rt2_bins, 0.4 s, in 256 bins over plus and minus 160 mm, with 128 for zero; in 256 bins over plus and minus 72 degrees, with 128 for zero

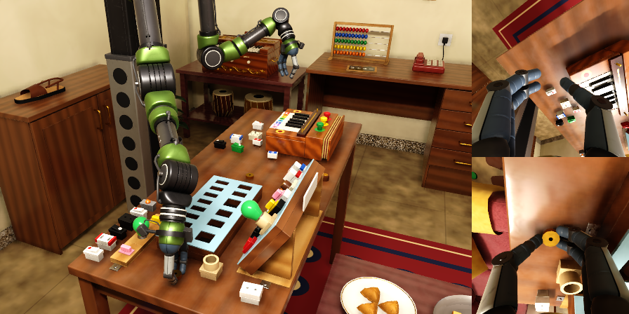R 439 -707 818, 0 0 -100, -25 97 0, 18, tips 0 -19 145, 12 17 147, -12 15 147. L 385 389 1018, 0 0 -100, 82 -57 0, 30, tips 0 24 145, 12 -23 146, -12 -23 146. Base. Camera 862 -1344 1511, -35 82 -45, 92 39 0

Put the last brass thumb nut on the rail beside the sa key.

0 128 130 145 128 128 128 248 128 128 128 128 127 128 128 128 128 130 109 123 128 128 126 187 128 129 128 128 126 128 128 126 128 128 128 128
